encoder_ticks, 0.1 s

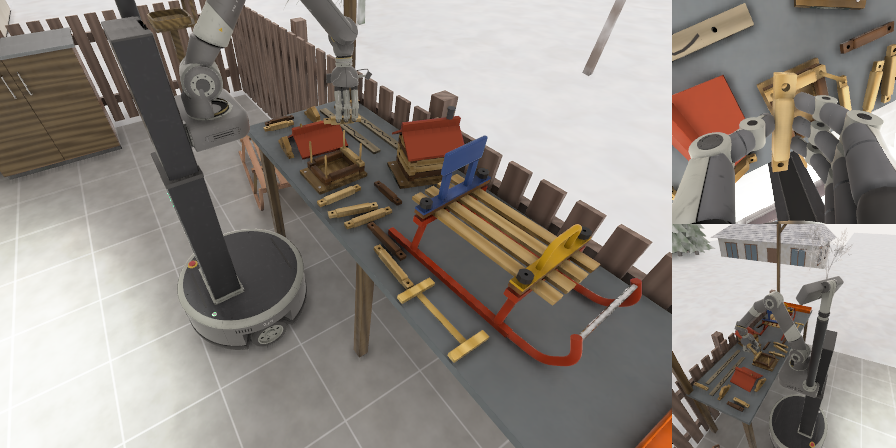R joints 11 28 8 112 -38 56 112, 529 -106 201, -11 -22 -97, -41 -88 25, 18, tips 0 -22 175, 30 20 177, 0 19 177, -30 19 178. Torso joints 791. Base. Camera -172 -1186 867, 37 62 -69, 85 -53 -2
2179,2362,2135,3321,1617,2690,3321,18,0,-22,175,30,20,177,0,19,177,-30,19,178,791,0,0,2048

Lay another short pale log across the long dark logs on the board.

2185,2350,2115,3342,1645,2696,3377,3,0,4,164,30,6,173,0,6,172,-30,6,173,791,0,0,2048
